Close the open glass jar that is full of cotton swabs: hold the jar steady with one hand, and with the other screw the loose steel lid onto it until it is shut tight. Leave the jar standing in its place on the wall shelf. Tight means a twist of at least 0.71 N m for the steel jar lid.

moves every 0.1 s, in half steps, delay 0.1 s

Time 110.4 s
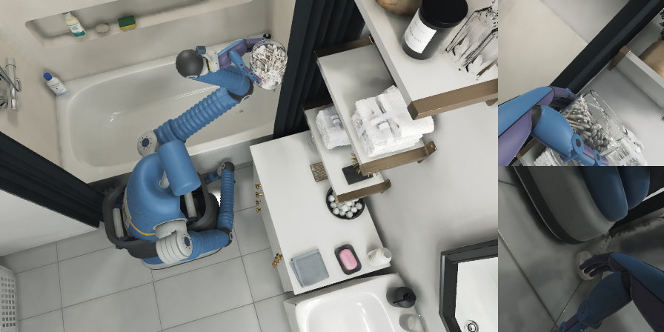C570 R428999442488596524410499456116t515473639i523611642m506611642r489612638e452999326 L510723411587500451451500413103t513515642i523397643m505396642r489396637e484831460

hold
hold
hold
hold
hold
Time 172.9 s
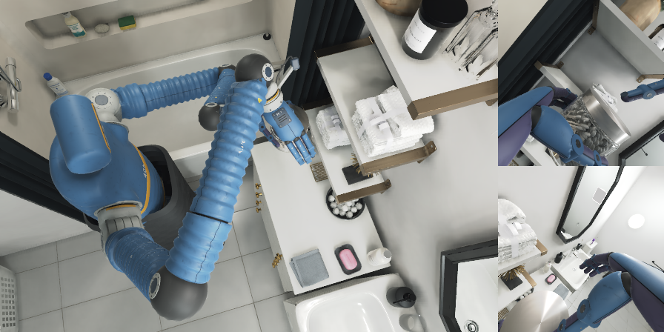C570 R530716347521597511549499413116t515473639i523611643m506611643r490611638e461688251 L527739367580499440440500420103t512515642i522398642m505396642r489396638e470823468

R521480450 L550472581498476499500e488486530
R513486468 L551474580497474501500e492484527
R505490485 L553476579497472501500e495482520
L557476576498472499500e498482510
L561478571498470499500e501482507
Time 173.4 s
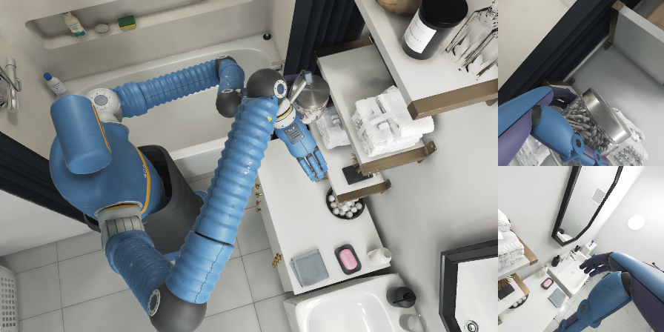C570 R535713337521597511549499413116t515473639i523611643m506611643r490611638e461691244 L542734389592499460460498408103t513515642i522397642m505396642r489396637e468818475

L565482569498468499500t503455503r501507501e504480502
L566488567498468499500e505482498
L567488565498466499500e508482493
L563492563498466499500e510480489
L560492560499464497500e513474486
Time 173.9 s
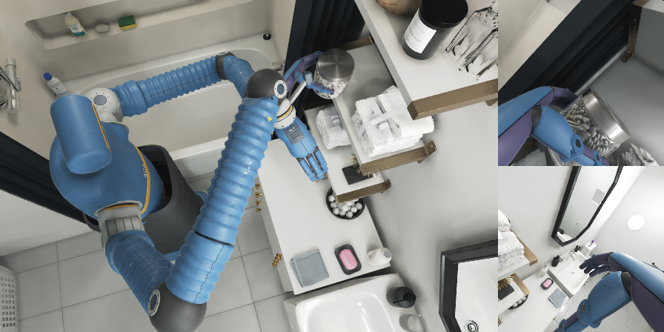C570 R535713337521597511549499413116t515473639i523611643m506611643r490611638e461691243 L562731408599499488488497401103t512515642i522397642m505396642r490395637e469812475

R495496502 L555494557499464497500e516474481
L548498552500462500500e517478475
L543496549500462500500e521490461
L539496543500464500500e525502448
L536504537500470500500t506456503r500506500
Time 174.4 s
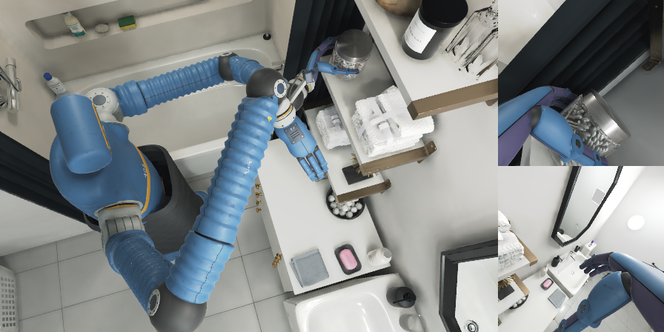C570 R535713337521597511549499413116t515473639i523611643m506611643r490611638e460691243 L576731425598498522522497403103t512515642i523397642m505396642r490395637e473805470

L530504530501478498500
L522506524499486497500
L515510516498492499500
R494496504 L507508508
L503508504
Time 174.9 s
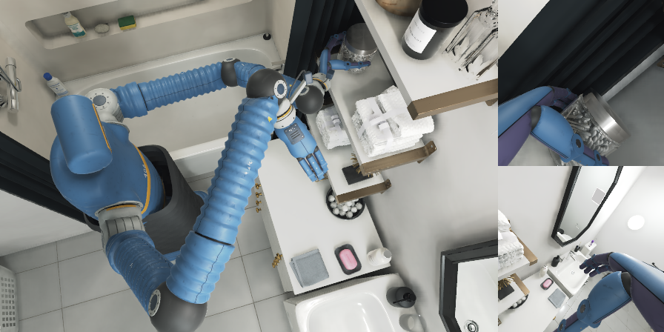C570 R535713337521597511549499413116t515473639i523611643m506611643r490611638e460691244 L583734432593498537537496407103t513515642i522397642m505396642r489396637e476806463

L499504502
L498504504t503455503r500507501
hold
L498502504
hold
hold
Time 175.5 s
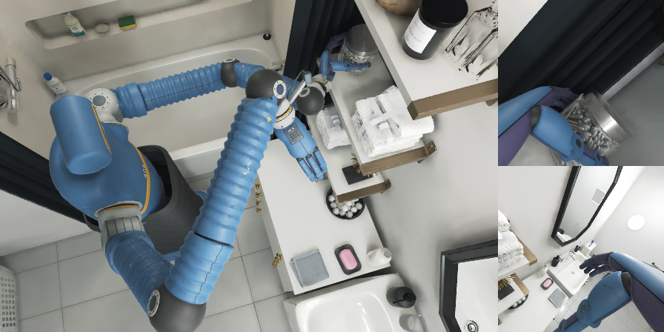C570 R535713337521597511549499413116t515473639i523611643m506611643r490611638e461691244 L584735431593498537537497407103t513516642i524398642m507396642r490396637e476807463

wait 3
R498496504
hold
hold
Lt503458503i498527500m499515500r499506500
Lt501480503i499513501m499507500r500503500
L496500503t500501500i500499500m500500501r500500501
L493500501m500499500r500499500
L486498498i500499500
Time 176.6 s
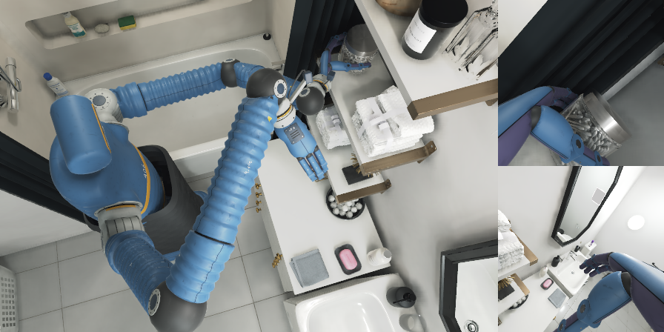C570 R535713337521597511549499413116t515473639i523611643m506611643r490611638e461691244 L584736432593498537537497407107t513518641i524397642m507396642r491395638e476807463

L472496493t500499501i500499500m500499500r500499500e498502504
L460494487i500499500m500498500r500498500e496502509
L446492483t500504499i500495500m500495500r500495500e497504505
L440490478500502500500t501507497i499494500m500495500r499495500e495510506
L434490475500504500500t501507498e494510508
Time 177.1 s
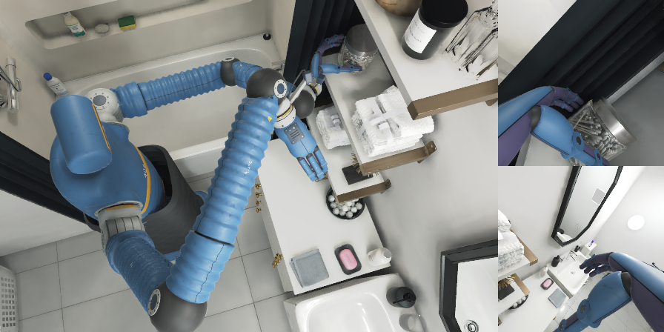C570 R535713337521597511549499413116t515473639i523611643m506611643r490611638e461691244 L573735427593498536536496407116t514523640i524391642m507390642r490390637e475808465

L428490470500508500500t501504499m499499500
L425494462500514500500
L426492456500520500500e496538494
L430492456500524500500e496534494
L435494460500522500500t501501500e496526500
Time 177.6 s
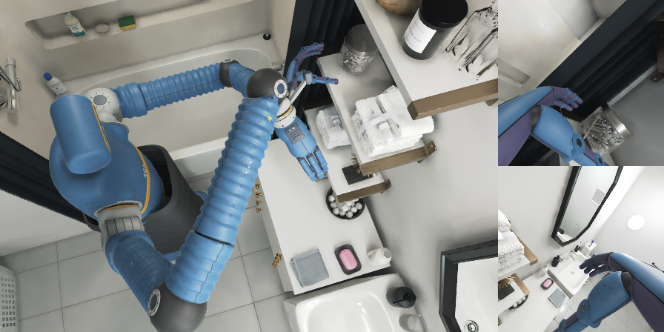C570 R535713337521597511549499413116t515473639i523611643m506611643r490611638e461691244 L555734416598498522522496402116t514526639i523389642m506389642r490389637e474814466

L451494472500516500500e496516503
L468496483500512500500e497510501
L484496492
hold
hold
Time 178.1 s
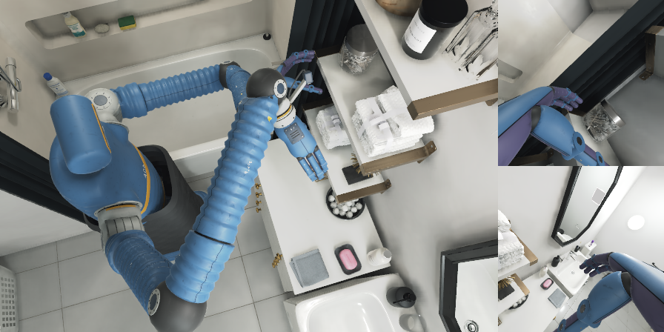C570 R535713337521597511549499413116t515473639i523611643m506611643r490611638e461691244 L548733410599498513513497401116t515527639i523389642m506389642r490389637e473815467

hold
hold
hold
hold
hold
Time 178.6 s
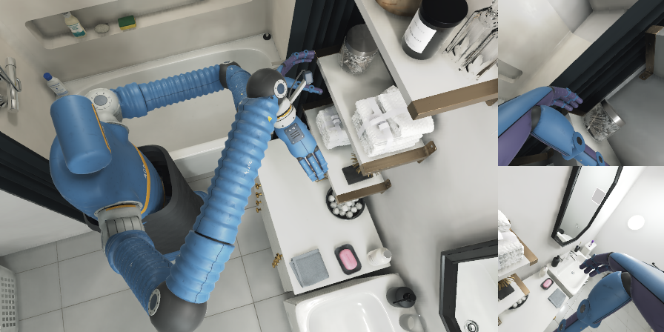C570 R535713337521597511549499413116t515473639i523611643m506611643r490611638e461691244 L548733410599498513513497401116t515527639i523389642m506389642r490389637e473815466

hold
